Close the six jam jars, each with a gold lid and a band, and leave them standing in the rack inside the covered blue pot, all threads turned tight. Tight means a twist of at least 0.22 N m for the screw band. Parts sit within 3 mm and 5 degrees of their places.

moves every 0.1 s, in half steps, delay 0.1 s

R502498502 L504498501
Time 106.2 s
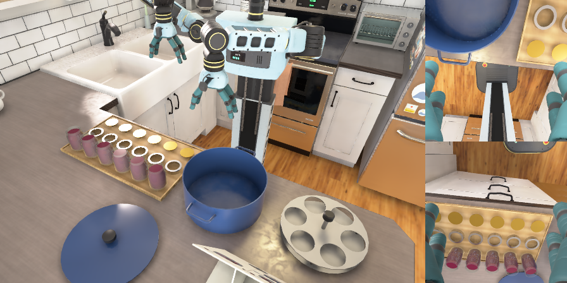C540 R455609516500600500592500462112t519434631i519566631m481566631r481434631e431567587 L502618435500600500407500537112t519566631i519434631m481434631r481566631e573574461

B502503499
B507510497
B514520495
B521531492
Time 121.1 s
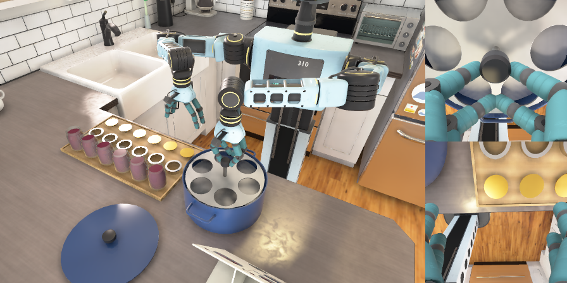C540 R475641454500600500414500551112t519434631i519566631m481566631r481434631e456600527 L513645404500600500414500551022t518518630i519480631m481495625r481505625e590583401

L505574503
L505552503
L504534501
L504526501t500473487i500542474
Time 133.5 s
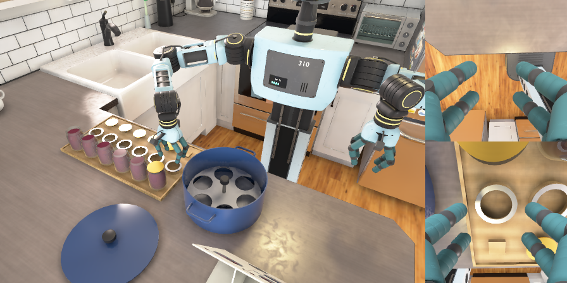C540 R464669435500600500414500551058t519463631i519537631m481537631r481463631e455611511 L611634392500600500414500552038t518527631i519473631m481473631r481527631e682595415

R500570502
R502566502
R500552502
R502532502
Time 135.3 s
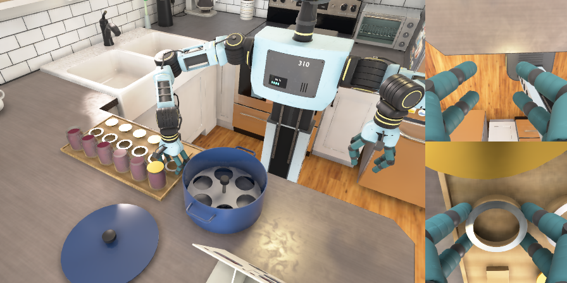C540 R464683435500600500414500551047t519469630i519532631m481533631r481468631e456615510 L611634392500600500414500552038t518527631i519473631m481473631r481527631e682595415

R500430500500488500500
R500410500500470500500
R499400496500438500500
R497404494500406500500
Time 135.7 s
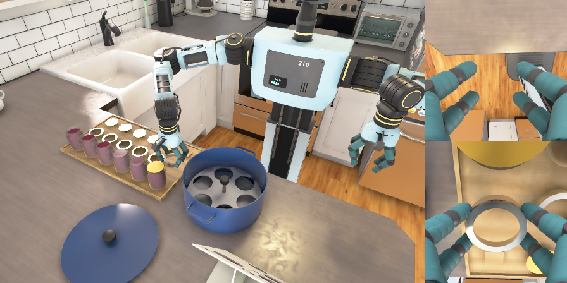C540 R464669434500600499407500538047t519469630i519532631m481533631r481468631e455611511 L611634392500600500414500552038t518527631i519473631m481473631r481527631e682595415

R489418483502384500500e497470478
R481436468502376500500e499478466
R470458450500372500500
R464476435500372500500
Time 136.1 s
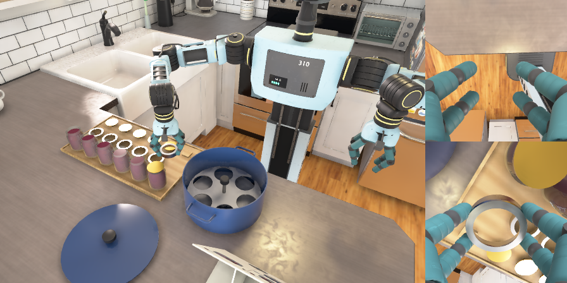C540 R461658430500600500404500472047t519469630i519532631m481533631r481468631e455607506 L611634392500600500414500552038t518527631i519473631m481473631r481527631e682595415

R461488427500376500500
R461496427498382502500
R467500440498402502500
R476504459498426502500
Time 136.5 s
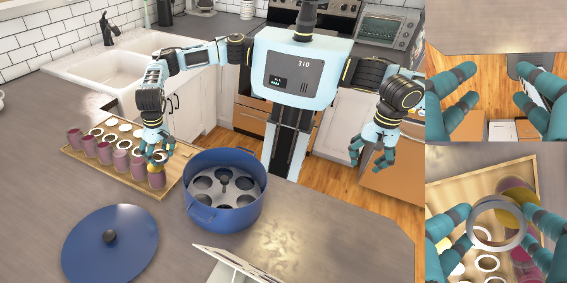C540 R454657418501600500443501418047t519469630i519532631m481533631r481468631e457607494 L611634392500600500414500552038t518527631i519473631m481473631r481527631e682595415

R487504478498456502500
hold
hold
hold
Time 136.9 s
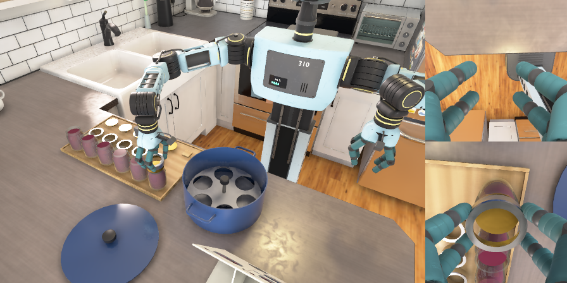C540 R453657415500600500459500409047t519469630i519532631m481533631r481468631e458607491 L611634392500600500414500552038t518527631i519473631m481473631r481527631e682595415

hold
R500500502500498500500
R500506502500490500500
R503514504500482500500
R503522504500476500500
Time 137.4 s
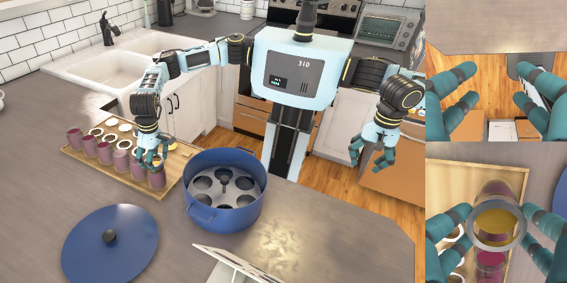C540 R453657415500600500461500408047t519469630i519532631m481533631r481468631e458607491 L611634392500600500414500552038t518527631i519473631m481473631r481527631e682595415

R503524504500474500500
R500524502
R500522502500498500500
R500518502500542500500
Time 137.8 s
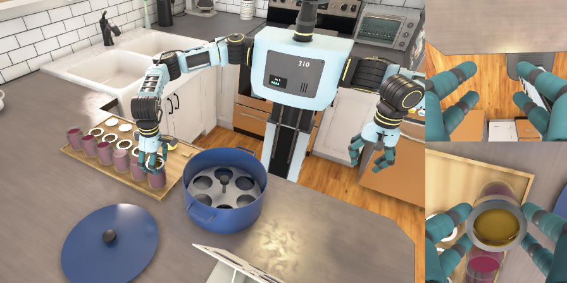C540 R453661415500600500473500404047t519469630i519532631m481533631r481468631e458608491 L611634392500600500414500552038t518527631i519473631m481473631r481527631e682595415

R500512502498588500500
R500512502500622500500
R500510502500638500500
R500508502500642500500
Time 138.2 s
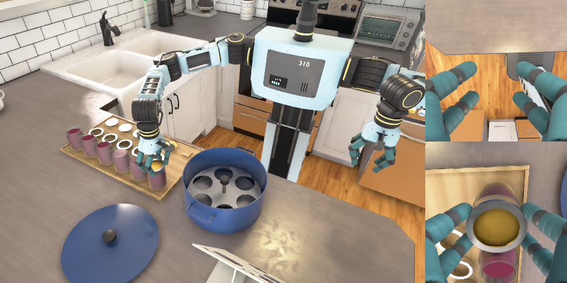C540 R453663415500600500433500426047t519469630i519532631m481532631r481468631e459610491 L611634392500600500414500552038t518527631i519473631m481473631r481527631e682595415

R500506502500644500500
R500506502500646498500
R501506504500646498500
R501506504500646500500
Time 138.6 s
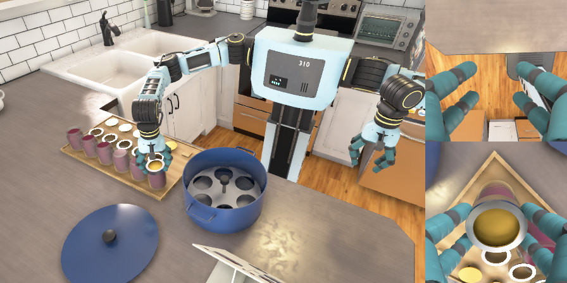C540 R453663415500600500400500498047t519469630i519532631m481532631r481468631e459611491 L611634392500600500414500552038t518527631i519473631m481473631r481527631e682595415

R501506504500646500500
R501506504500646500500
R501506504500646500500
R500506502500644500500
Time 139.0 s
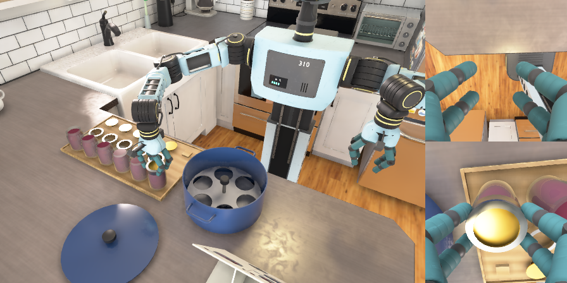C540 R453663415500600500430500572047t519469630i519532631m481532631r481468631e459612491 L611634392500600500414500551038t518527631i519473631m481473631r481527631e682595415

R500506502500644500500
R500506502500646500500
R501508504500646500500
R500506502500646500500i501477494m501477494r501523494
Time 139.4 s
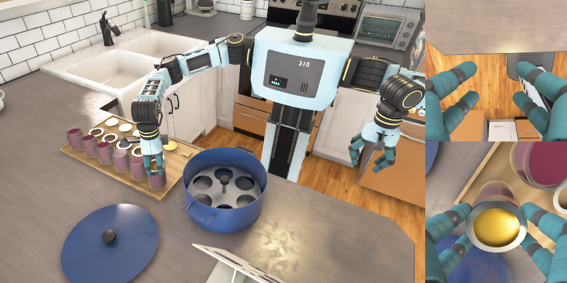C540 R453663415500600500494500600047t519469630i519532631m481532631r481468631e459613491 L611634392500600500414500552038t518527631i519473631m481473631r481527631e682595415

R500506502500646500500i501477494m501477494r501523494
R500506502500646500500i501477494m501477494r501523494
R502506502500644500500i501477494m501477494r501523494
R500506502500644500500i501477494m501477494r501523494
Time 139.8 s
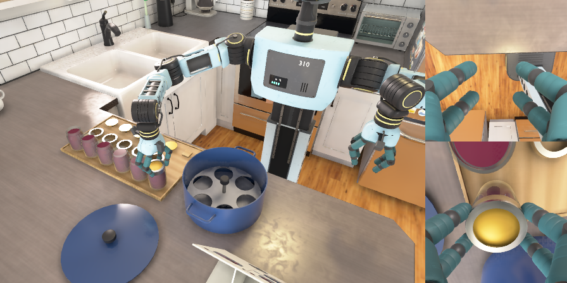C540 R453663415500600500576500565047t519469630i519532631m481532631r481468631e460615491 L611634392500600500414500552038t518527631i519473631m481473631r481527631e682595415

R500506502500644500500i501477494m501477494r501523494
R500506502500646500500i501477494m501477494r501523494
R500506502500646500500i501477494m501477494r501523494
R500506502500646500500i501477494m501477494r501523494
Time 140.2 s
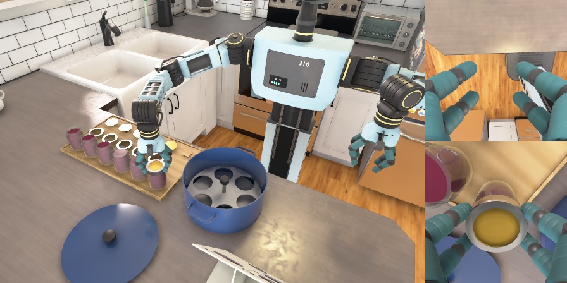C540 R453664415500600500599500489047t519469630i519532631m481532631r481468631e460616491 L611634392500600500414500552038t518527631i519473631m481473631r481527631e682595415

R500506502500646500500i502477494m501477494r501523494
R500506502500646498500i502477494m502477494r502523494
R500506502500638498500i502477494m502477494r502523494
R500506502500600498500i502477494m502477494r502523494
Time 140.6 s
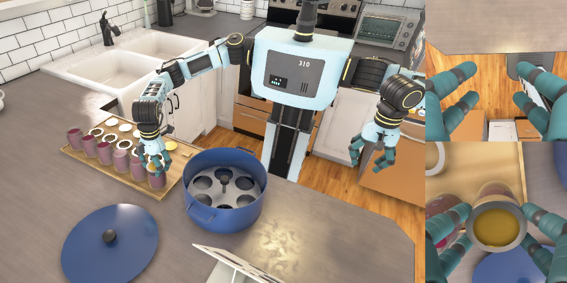C540 R453664415500600500560500420047t519469630i519532631m481532631r481468631e460618491 L611634392500600500414500552038t518527631i519473631m481473631r481527631e682595415

R500506502500556500500i502477494m502477494r502523494
Ri502477494m502477494r502523494
Ri502477494m502477494r502523494
Ri502477494m502477494r502523494
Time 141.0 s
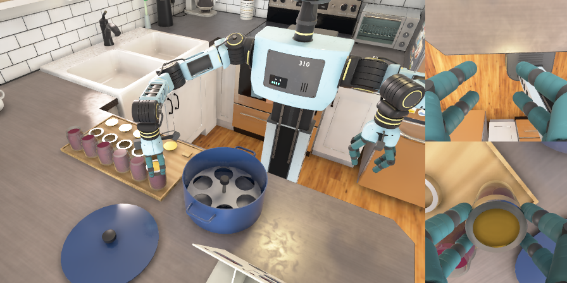C540 R453664415500600500531500405047t519469630i519532631m481532631r481468631e461618491 L611634392500600500414500552038t518527631i519473631m481473631r481527631e682595415

Ri502477494m502477494r502523494
R500498502t499507499i501488498m501488498r501512498
R500494502t500499500i500499500m500499500r500499500
R500494502500492498500t500498500i500502500m500502500r500498500
R500494502500478500500t500496500i500504500m500504500r500496500
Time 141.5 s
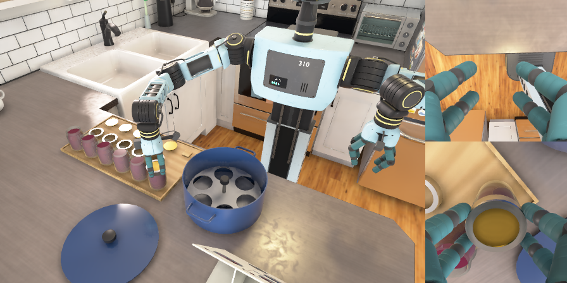C540 R453664415500600500531500405051t519467630i519534631m481534631r481466631e461618491 L611634392500600500414500552038t518527631i519473631m481473631r481527631e682595415

R500494502500446500500t500494500i500507500m500507500r500494500
R502496502500406500500t500493500i500507500m500507500r500494500
R503498504500374500500t499496500i500504500m500504500r500496500
R500500502500354500500t499499501m500501500
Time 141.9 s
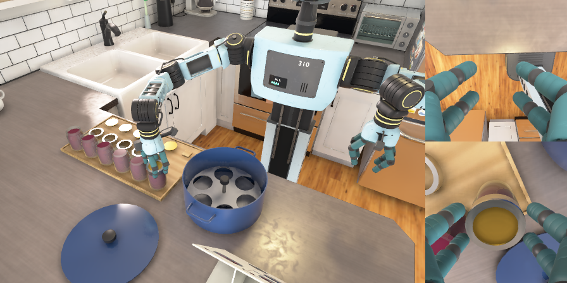C540 R453663415500600500569500427064t519460630i519540631m481540631r481460631e460617491 L611634392500600500414500551038t518527631i519473631m481473631r481527631e682595415

R500500502500348500500
R500500502500346500500
R500498502500346500500
R501498504500346500500
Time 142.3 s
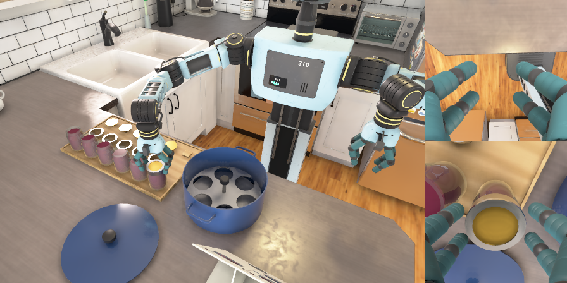C540 R453663415500600500600500505064t518460631i519540631m481540631r481460631e460616491 L611634392500600500414500552038t518527631i519473631m481473631r481527631e682595415

R500498502498346500500
R501500504498344500500
R500500502498344500500
R500498502498344502500
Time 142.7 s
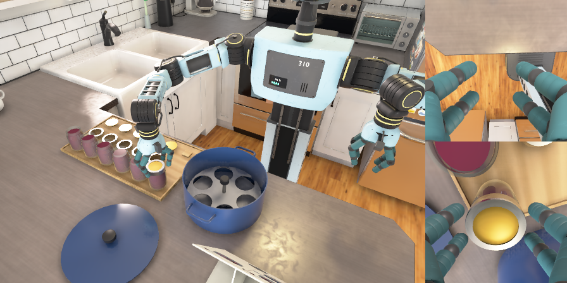C540 R453663415501600500568500573064t518460631i519540631m481540631r481460631e459615491 L611634392500600500414500552038t518527631i519473631m481473631r481527631e682595415

R500498502500346502500
R502498502500346500500
R503500504500346500500
R500500502498346500500
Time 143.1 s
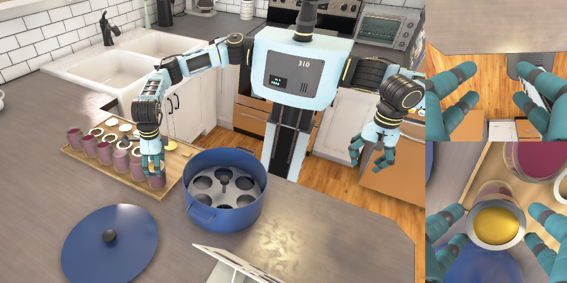C540 R453663415500600500476500597064t518460631i519540631m481540631r481460631e459613491 L611634392500600500414500552038t518527631i519473631m481473631r481527631e682595415

R500498502498346500500
R500498502500346500500
R500498502500344500500
R500500502500344500500
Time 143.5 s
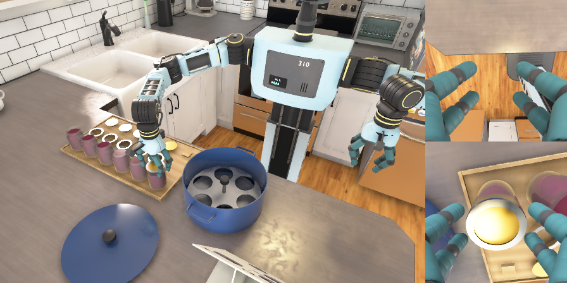C540 R453663415500600500410500544064t518460631i519540631m481540631r481460631e459612491 L611634392500600500414500552038t518527631i519473631m481473631r481527631e682595415

R500500502500372500500t500505500i500495500m500495500r500505500
R500498502500418500500
Ri500495500m500495500r500505500
Rt500505500i500495500m500495500r500505500
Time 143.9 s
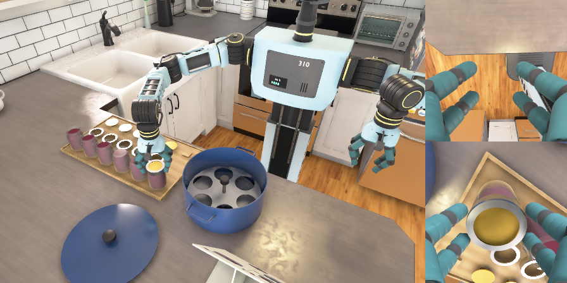C540 R453663415500600500401500488055t518465631i519536631m481536631r481464631e459611491 L611634392500600500414500552038t518527631i519473631m481473631r481527631e682595415

Rt500505500i500495500m500495500r500505500
Rt500500499i500495500m500499500r500505500
Rt500505499i500492499m500492499r500508499
Rt500517496i500475494m500475494r500524494
Rt500528491i500461485m500460485r500539485
Rt500530489i500457481m500456481r500543481
Rt500529490r500542482
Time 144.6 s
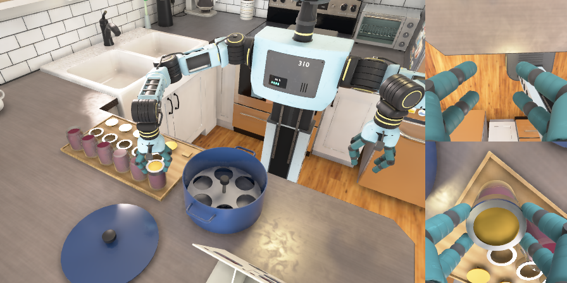C540 R453663415500600500401500487048t519469630i519532631m481533631r481468631e459611491 L611634392500600500414500552038t518527631i519473631m481473631r481527631e682595415

hold
hold
R501502504498524500500
R501508504498570500500
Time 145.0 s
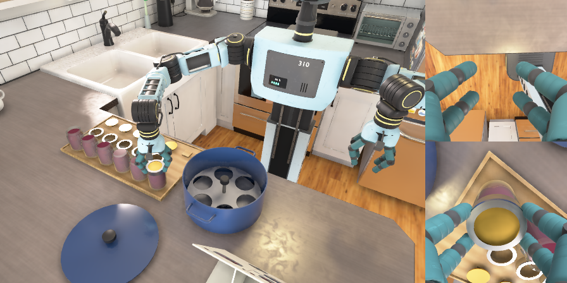C540 R453663415500600500401500490047t519469630i519532631m481533631r481469631e459611491 L611634392500600500414500552038t518527631i519473631m481473631r481527631e682595415

R501512504500610498500
R501518504500636498500
R501520504500644498500
R501522504500648498500
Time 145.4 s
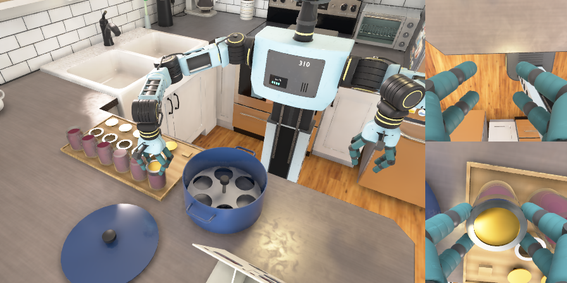C540 R453664415500600500416500554047t519469630i519532631m481532631r481469631e459612491 L611634392500600500414500551038t518527631i519473631m481473631r481527631e682595415

R501522504500648498500
R500522502502648498500
R500524502502648498500
R501524504500648498500
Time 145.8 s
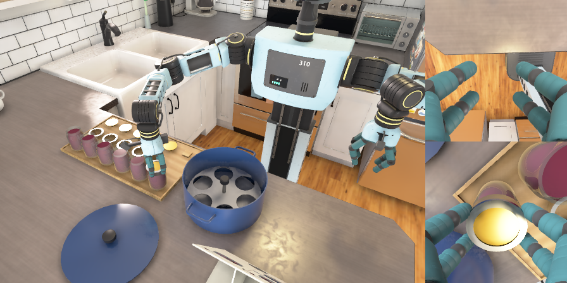C540 R453664415500600500483500599047t519469630i519532631m481532631r481469631e459614491 L611634392500600500414500552038t518527631i519473631m481473631r481527631e682595415

R501524504500640500500
R501524504500624500500
R500524502502610500500
R500524502502602498500
